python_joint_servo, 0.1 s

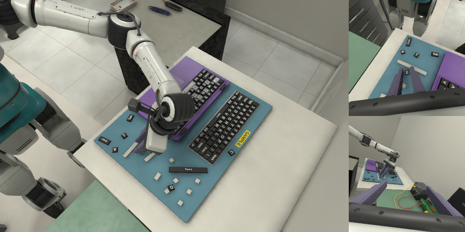R joints 6 29 28 129 -85 80 -49, 432 -206 1117, 54 82 -19, 83 -48 29, 128. L joints 69 37 -67 67 -84 105 -116, 471 232 892, -39 -26 -88, -56 83 0, 23. Torso joints 380. Base. Camera 747 79 1559, -33 39 -86, 79 62 -2
right.servo_j([0.102, 0.498, 0.484, 2.244, -1.477, 1.402, -0.863])
right.gripper.move(0.128)
left.servo_j([1.202, 0.648, -1.177, 1.161, -1.470, 1.838, -2.031])
left.gripper.move(0.023)
torso.move(0.380)
base.move(0.000, 0.000, 0.000)

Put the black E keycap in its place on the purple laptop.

left.servo_j([1.192, 0.642, -1.182, 1.149, -1.478, 1.825, -2.043])
